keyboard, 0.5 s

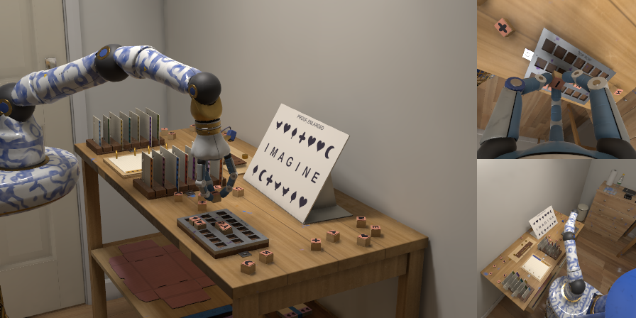R -58 587 1556, 7 100 0, 46 -3 -89, 20, tips 0 -16 145, 17 9 146, -16 9 146. Base. Camera 679, 0 31 95, 100 0 0

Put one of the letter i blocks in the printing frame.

> d2 f35 s14 e1 x15
